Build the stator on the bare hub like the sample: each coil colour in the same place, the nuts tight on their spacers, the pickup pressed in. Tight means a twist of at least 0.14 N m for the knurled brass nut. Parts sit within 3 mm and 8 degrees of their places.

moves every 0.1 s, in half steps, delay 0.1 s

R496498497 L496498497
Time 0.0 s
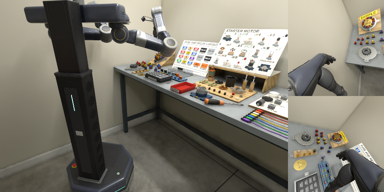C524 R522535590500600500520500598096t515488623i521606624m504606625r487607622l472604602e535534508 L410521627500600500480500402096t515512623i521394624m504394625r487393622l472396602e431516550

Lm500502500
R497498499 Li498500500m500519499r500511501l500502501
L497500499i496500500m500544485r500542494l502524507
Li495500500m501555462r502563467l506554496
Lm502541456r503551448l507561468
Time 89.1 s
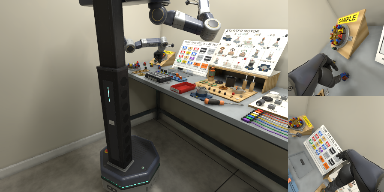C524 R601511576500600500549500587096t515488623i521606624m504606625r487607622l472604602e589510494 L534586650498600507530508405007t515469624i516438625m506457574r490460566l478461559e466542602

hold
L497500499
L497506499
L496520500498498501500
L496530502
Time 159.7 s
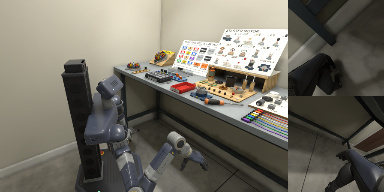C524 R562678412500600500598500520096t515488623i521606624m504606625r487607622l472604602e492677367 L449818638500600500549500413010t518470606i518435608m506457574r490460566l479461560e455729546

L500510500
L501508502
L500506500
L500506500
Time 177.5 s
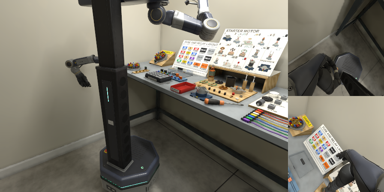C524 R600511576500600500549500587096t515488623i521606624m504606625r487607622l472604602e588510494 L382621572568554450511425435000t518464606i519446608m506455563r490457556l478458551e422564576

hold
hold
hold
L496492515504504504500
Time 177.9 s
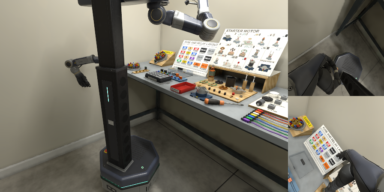C524 R600510576500600500549500587096t515488623i521606624m504606625r487607622l472604602e588510494 L382620571568554450511425434000t518464606i519446608m506455563r490457556l478458551e421564576

L492482533512510510500
R498498496 L486470556520516517500
L483458578526524525500
L485450590529530528500
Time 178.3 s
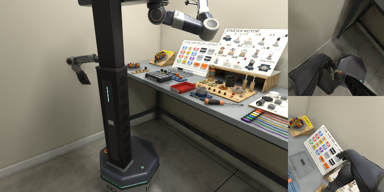C524 R600511576500600500549500587096t515488623i521606624m504606625r487607622l472604602e588510494 L380618577562561450512430430000t518464606i519446608m506455563r490457556l478458551e424564575

L489448595530532525500
L501446596530532521500
L512444597531534518500
L524444593530536516500
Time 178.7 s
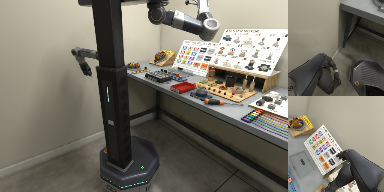C524 R600511576500600500549500587096t515488623i521606624m504606625r487607622l472604602e588510494 L377606601533583456503452412000t518464606i519446608m506455563r490457556l478458551e427564573

L531446589530536514500
L544446583530538512500
L555446580530540510500
L562450574528540506500
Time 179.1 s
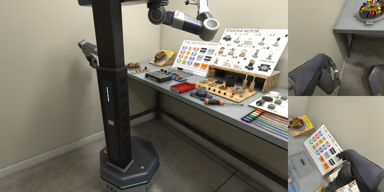C524 R600511576500600500549500587096t515488623i521606624m504606625r487607622l472604602e588510494 L384594622512595470481473406000t518464606i519446608m506455563r490457556l478458551e428564572

L568450569527542504500
L576452563526544503500
L584456556525544501500
L589460549523546502500
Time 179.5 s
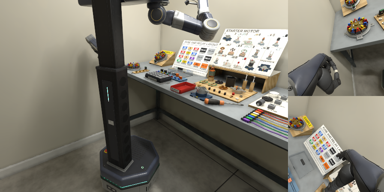C524 R600511576500600500549500587096t515488623i521606624m504606625r487607622l472604602e588510494 L397584637501599486455488411000t518464606i519446608m506455563r490457556l478458551e428564573

L594462540522548500500
L599466533519550497500
L602470525517552498500
L605476517516554496500
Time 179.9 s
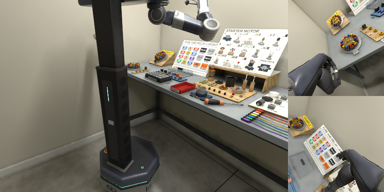C524 R600511576500600500549500587096t515488623i521606624m504606625r487607622l472604602e588510494 L421575649498600505423502436000t518464606i519446608m506455563r490457556l478458551e429564576

L607484509513556496500
L609492504510558497500
L610500497506554499500
L608508497499528498500
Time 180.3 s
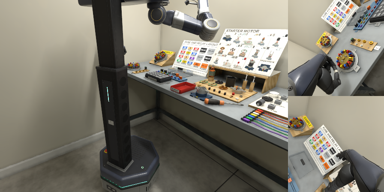C524 R600511576500600500549500587096t515488623i521606624m504606625r487607622l472604602e588510494 L446571652504599515403508475000t518464606i519446608m506455563r490457556l478458551e430563580

L606514503490494498500
L606516507487464500500
L605522513485446501500
L599532515486446503500
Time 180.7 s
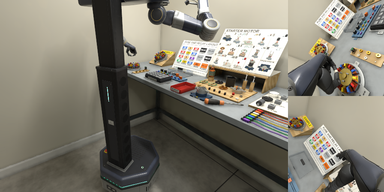C524 R600511576500600500549500587096t515488623i521606624m504606625r487607622l472604602e588510494 L470574652504600509403506476000t518464606i519446608m506455563r490457556l478458551e433563580

L596544517490456503500
L587560522494470501500
L577570524497482499500
L569574526500488500500
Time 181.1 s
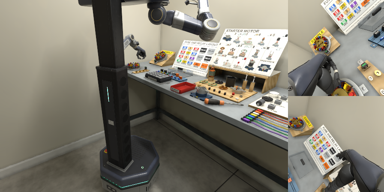C524 R600511576500600500549500587096t515488623i521606624m504606625r487607622l472604602e588510494 L492584655500600501415500447000t518464606i519446608m506455563r490457556l478458551e437562580

L563570522500492500500
L546552515
L526532512502496499500
L510516506
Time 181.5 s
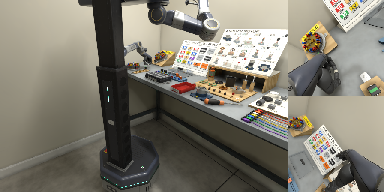C524 R600511576500600500549500587096t515488623i521606624m504606625r487607622l472604602e588510494 L507598660499600499418499442000t518464606i519446608m506455563r490457556l478458551e441561584

hold
hold
hold
hold
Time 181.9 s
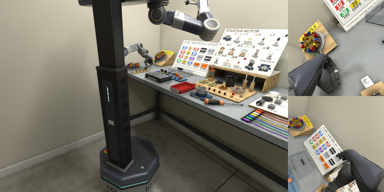C524 R600511576500600500549500587096t515488623i521606624m504606625r487607622l472604602e588510494 L508600661500600500419500442000t518464606i519446608m506455563r490457556l478458551e442560585

hold
L496498500
L494498501
Lt501496498
hold
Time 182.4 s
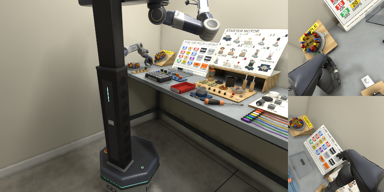C524 R600511576500600500549500587096t515488623i521606624m504606625r487607622l472604602e588510494 L508600661500600500419500441000t518464606i519446608m506455563r490457556l478458551e442560585

hold
L497508499
L497516499
L497520499
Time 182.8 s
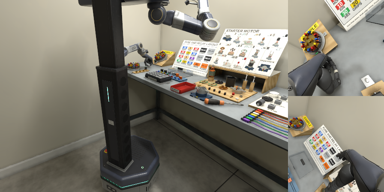C524 R600511576500600500549500587096t515488623i521606624m504606625r487607622l472604602e588510494 L508601661500600500419500441000t518464606i519446608m506455563r490457556l478458551e442561584

L497516499
L497512499
L497508499
L497504499
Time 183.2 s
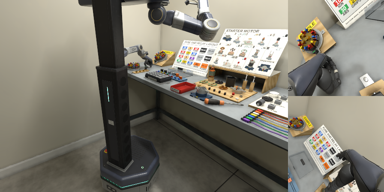C524 R600511576500600500549500587096t515488623i521606624m504606625r487607622l472604602e588510494 L508605661500600500419500441000t518464606i519446608m506455563r490457556l478458551e442561584

Lt500497498i500503498
Lt500499500i500501500
Lt500501500i500499500
Lt500502500i500498500
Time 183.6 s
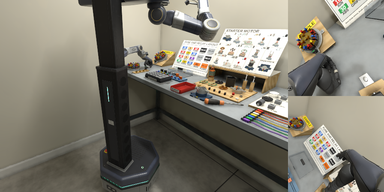C524 R600511576500600500549500587096t515488623i521606624m504606625r487607622l472604602e588510494 L508606661500600500419500441000t518465606i519446608m506455563r490457556l478458551e441561584

Lt500504501i500496500
Lt500505501i500495500
Lt500506501i499491500m500501505r500500503l501502503
Lt500503500m500501506r500501503l501503505
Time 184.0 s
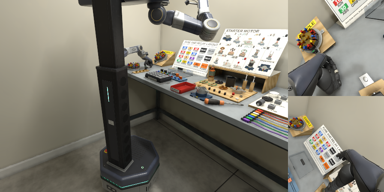C524 R600511576500600500549500587096t515488623i521606624m504606625r487607622l472604602e588510494 L508606661500600500419500441004t518468607i519443608m506455563r490457556l478458551e441561584

Lt499501499m500500506r500502507l500501503
Lm500500506r500501503l500501505
Lm500501505r500500502
L496500497m500501504r500500502l501501504
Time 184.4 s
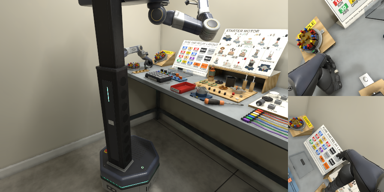C524 R600511576500600500549500587096t515488623i521606624m504606625r487607622l472604602e588510494 L508606661500600500419500441011t518471606i518435608m506456570r490459562l478460555e441561584

Ll501500502
L496498497r500500502
L496496497r500500502
L496484500499498498500r500500502
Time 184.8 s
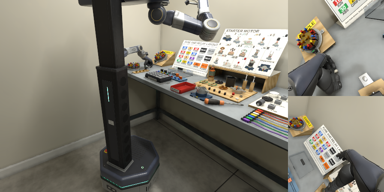C524 R600511576500600500549500587096t515488623i521606624m504606625r487607622l472604602e588510494 L507606661500600500419500441011t517471606i518435608m506457574r490459564l479461559e441561584

L497472499499494498500
L497476499500476500500
L496488497500458500500
L496494497500448500500
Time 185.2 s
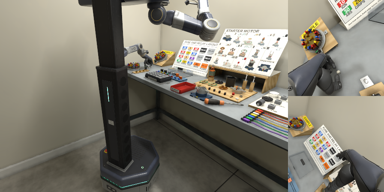C524 R600511576500600500549500587096t515488623i521606624m504606625r487607622l472604602e588510494 L507602661500600500424500435011t517471606i518435608m506457574r490459565l479461559e441561583

L497496499500446500500
L497494499500444500500
L497494499500444500500
L499496498500446500500
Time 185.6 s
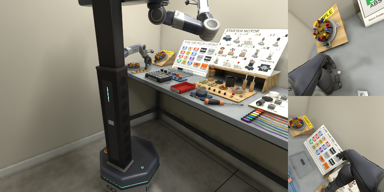C524 R600511576500600500549500587096t515488623i521606624m504606625r487607622l472604602e588510494 L507601660500600500457500410011t517471606i518435608m506457574r490459565l479461559e443562580

L498496496500446500500
L498494496500444500500
L499494498500444500500
L499496498500446500500
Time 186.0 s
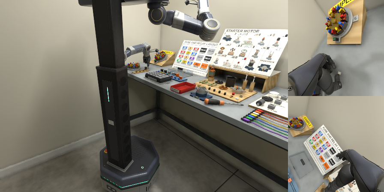C524 R600511576500600500549500587096t515488623i521606624m504606625r487607622l472604602e588510494 L507600660500600500497500400011t517471606i518435608m506457574r490459565l479461559e448560580

L497496499500446500500
L496496497500446500500
L498496496500448500500
L499496498500458500500
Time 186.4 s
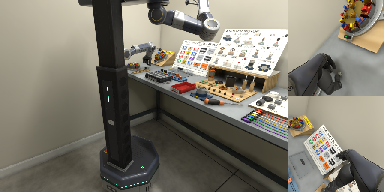C524 R600511576500600500549500587096t515488623i521606624m504606625r487607622l472604602e588510494 L507599660500600500534500406011t517471606i518435608m506457574r490459565l479461559e457556583

L497496499500472500500
L497498499500486500500
hold
hold
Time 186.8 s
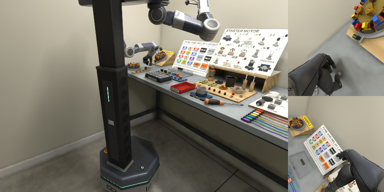C524 R600511576500600500549500587096t515488623i521606624m504606625r487607622l472604602e588510494 L507599659500600500558500419011t517471606i518435608m506457574r490459565l479461559e462552586

L487502500499496498500
L477508503499492498500
L472518503500490500500
L475524504500490500500
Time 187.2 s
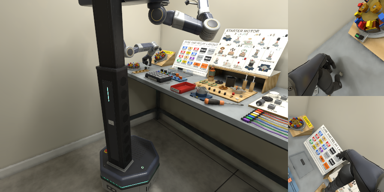C524 R600511576500600500549500587096t515488623i521606624m504606625r487607622l472604602e588510494 L506599660501600500561500421011t517471606i518435608m506457574r490459565l479461559e462553586

L483526502498494501500
L491522500
L501512502
L504500504
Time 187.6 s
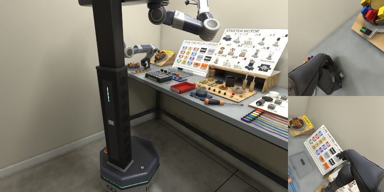C524 R600511576500600500549500587096t515488623i521606624m504606625r487607622l472604602e588510494 L502605660500600499565499424011t517471606i518435608m506457574r490459565l479461559e461553586

L505494506502500499500
L505494506
L505494506
L505492506
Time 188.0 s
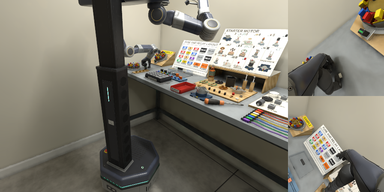C524 R600511576500600500549500587096t515488623i521606624m504606625r487607622l472604602e588510494 L503605662500600500565500424011t517471606i518435608m506457574r490459565l479461559e462552587

L505492506
L504492504
L504484500
L506474495
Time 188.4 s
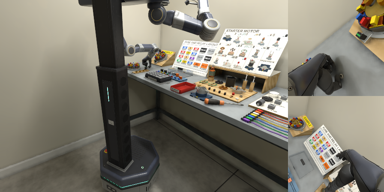C524 R600511576500600500549500587096t515488623i521606624m504606625r487607622l472604602e588510494 L505603663500600500565500424011t517471606i518435608m506457574r490459565l479461559e464550589

L514476488
L521486485
L515494490
hold
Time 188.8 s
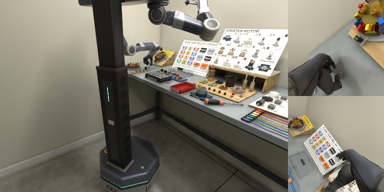C524 R600511576500600500549500587096t515488623i521606624m504606625r487607622l472604602e588510494 L509599661500600500565500424011t517471606i518435608m506457574r490459565l479461559e466549589

hold
hold
L496502500500508500500
L497504499500520500500
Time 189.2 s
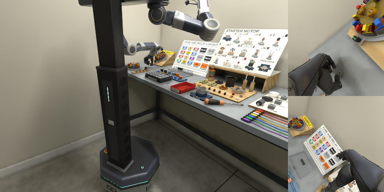C524 R600511576500600500549500587096t515488623i521606624m504606625r487607622l472604602e588510494 L509599661500600500565500424011t517471606i518435608m506457574r490459565l479461559e466548589

L498506501500534500500
L496510502499544498500
L496512502499548498500
L496514502502546499500
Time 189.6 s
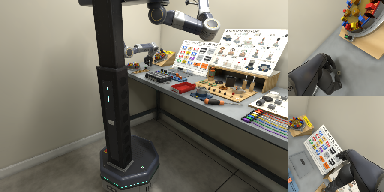C524 R600511576500600500549500587096t515488623i521606624m504606625r487607622l472604602e588510494 L509601661500600499541499409011t517471606i518435608m506457574r490459565l479461559e461553586

L498520501502530499500
L497524499500512500500t500496500i500504500
L499516498t500495500i500505500
Li500505500
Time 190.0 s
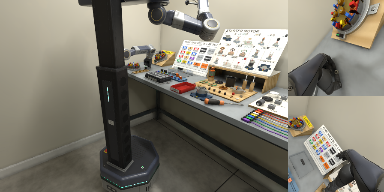C524 R600511576500600500549500587096t515488623i521606624m504606625r487607622l472604602e588510494 L509606662500600500523500403008t517469606i518437608m506457574r490459565l479461559e455556584

Li500505500
Li500505500
Lt500501500i500501500
Lt500500499i500501499m500500499
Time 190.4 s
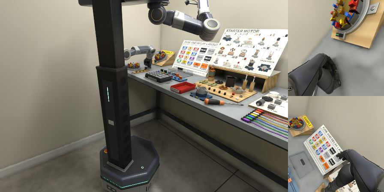C524 R600511576500600500549500587096t515488623i521606624m504606625r487607622l472604602e588510494 L510606662500600500523500403003t517467607i518442608m506457574r490459565l479461559e455556584

Lt501498498i501502498m500500497r500500497l500500497
Ll501500497
L497494499t501497499i501504499m500500497r500500497
L497488499i500504499m500500497r500500497l501499498e506498495
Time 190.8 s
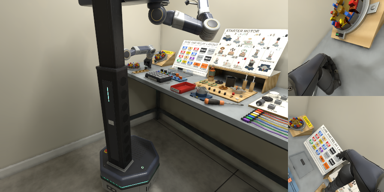C524 R600511576500600500549500587096t515488623i521606624m504606625r487607622l472604602e588510494 L510606662500600500523500403002t518466605i519442607m506457571r490459563l479461557e455556584

L497480499t500497499m500500497l500500498
L497470499i500504499m500500497r500500497l500500498
L496442500m500500497r500499497l500500498
L489420501500506500500m500500497
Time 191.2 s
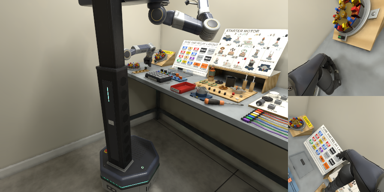C524 R600511576500600500549500587096t515488623i521606624m504606625r487607622l472604602e588510494 L509600661500600500523500403001t518466606i518443608m507456568r490459560l479460554e456556583

L459428498500524500500
L424454495500544500500t499497499i501504498m500499498r500499499l500499499
L403480493499556498500
L395494492499560498500
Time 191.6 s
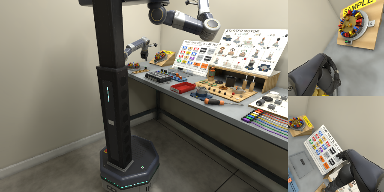C524 R601511576500600500549500587096t515488623i521606624m504606625r487607622l472604602e588510494 L499587661500600500500500400002t518466606i518443608m507456565r490458558l478460553e449560581

L394498493500562500500
L396500494500562500500
L400500492500562500500
L407502493500558500500
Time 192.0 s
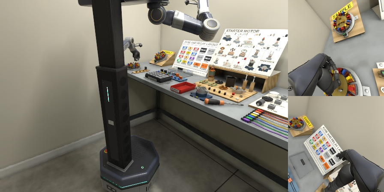C524 R600511576500600500549500587096t515488623i521606624m504606625r487607622l472604602e588510494 L475587660500600499455499411002t517466606i519443608m507455564r490458558l478459553e434564572

L437510494500540500500
L470518497502520499500
L488514499500508500500
hold
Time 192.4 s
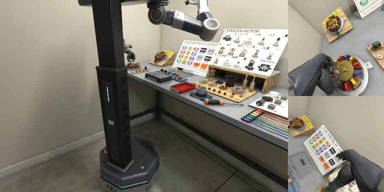C524 R600511576500600500549500587096t515488623i521606624m504606625r487607622l472604602e588510494 L464589659501600500434500425002t517466606i519443608m507455564r490458558l478459553e432564570

hold
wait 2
L497500499
L500504500
L500506500
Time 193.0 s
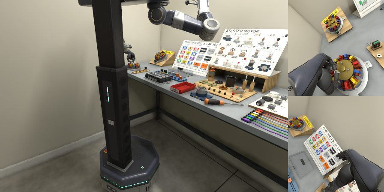C524 R600511576500600500549500587096t515488623i521606624m504606625r487607622l472604602e588510494 L464590659500600499434500425002t517466606i519443608m507455564r490458558l478459553e432564571

L498508501
L497510499
L497510499
L497508499
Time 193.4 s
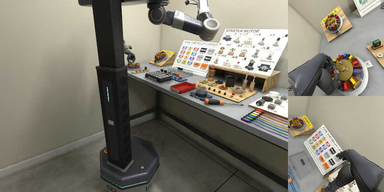C524 R600511576500600500549500587096t515488623i521606624m504606625r487607622l472604602e588510494 L464592659500600499434500425002t517466606i519443608m507455564r490458558l478459553e431565570

L497508499
hold
L499502498
hold
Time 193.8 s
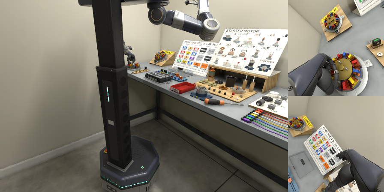C524 R600511576500600500549500587096t515488623i521606624m504606625r487607622l472604602e588510494 L464593659500600499434500425002t517466606i519443608m507455564r490458558l478459553e431565570

hold
hold
Lt500499500i500502499
Lt500501500i500501500
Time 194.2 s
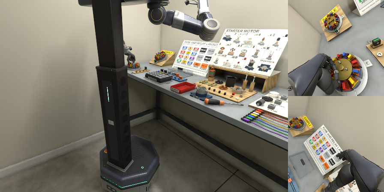C524 R600511576500600500549500587096t515488623i521606624m504606625r487607622l472604602e588510494 L464593659500600499434500425002t517466606i519443608m507455564r490458558l478459553e431565570

Lt500502500i500498500
Lt500503500i500497500
Lt500503500i500497500
Li500497500m500500501
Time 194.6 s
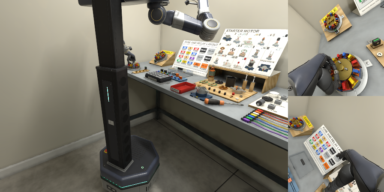C524 R600511576500600500549500587096t515488623i521606624m504606625r487607622l472604602e588510494 L464593659500600499434500425004t517468606i518441609m507455564r490458558l478459553e431565570

Lt500499500m500501505r500500503l500500502
Lt500499500i499498499m500501507r500500504l500500503
L497490499t500502500i499497499m500501507r500501503l500501503
L497472499m500500505r500500502
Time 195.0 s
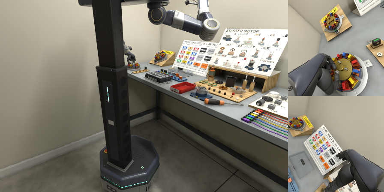C524 R600511576500600500549500587096t515488623i521606624m504606625r487607622l472604602e588510494 L464593659500600499434500425007t517469606i518438608m507457569r490458560l478459554e431565570

L504464489500516500500t500502500m500500502r500500502l500500502
L513470471500540500500m500500502r500500502l500500502
L521480461502558499500r500500502
L524492454500568500500r500500502l501500501
